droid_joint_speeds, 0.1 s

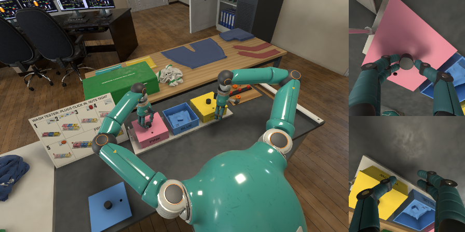R joints 136 85 -79 124 117 -95 -57, 403 -205 143, -1 0 -100, -60 80 1, 44, tips 0 -31 145, 12 30 147, -12 30 146. L joints 128 62 -78 84 -75 97 -7, 574 165 118, 0 0 -100, 50 -86 0, 30, tips 0 24 146, 12 -23 147, -12 -23 147. Torso joints 337. Base. Camera -130 270 850, 66 -25 -71, -44 -90 -9

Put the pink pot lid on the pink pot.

[0.01, 0.00, 0.01, 0.00, 0.01, -0.01, 0.00, 0.65, 0.000, 0.000, 0.000, 0.000, 0.000, 0.000, 0.000, 0.000, 0.000, 0.33, 0.00, -0.14, -0.17, 0.20, 0.14, -0.08, 0.65, 0.000, 0.000, 0.000, 0.000, 0.000, 0.000, 0.000, 0.000, 0.000, -0.005, 0.000, 0.000, 0.00]
